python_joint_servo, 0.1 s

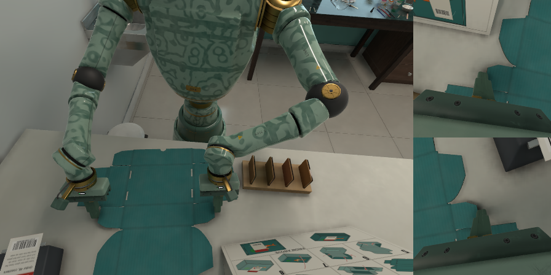R joints 55 17 -43 62 59 -83 36, 653 -177 27, 40 10 -91, 27 -96 2, 0. L joints 83 32 -106 92 71 -77 114, 554 179 28, 41 11 -91, 27 -96 0, 0. Torso joints 345. Base. Camera 759 158 682, -57 -8 -82, -21 98 5
right.servo_j([0.958, 0.289, -0.758, 1.090, 1.028, -1.456, 0.623])
right.gripper.move(0.000)
left.servo_j([1.455, 0.555, -1.858, 1.614, 1.247, -1.353, 1.985])
left.gripper.move(0.000)
torso.move(0.345)
base.move(0.000, 0.000, 0.000)

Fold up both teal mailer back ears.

right.servo_j([0.969, 0.287, -0.749, 1.138, 1.056, -1.520, 0.669])
left.servo_j([1.486, 0.548, -1.845, 1.635, 1.291, -1.385, 1.995])
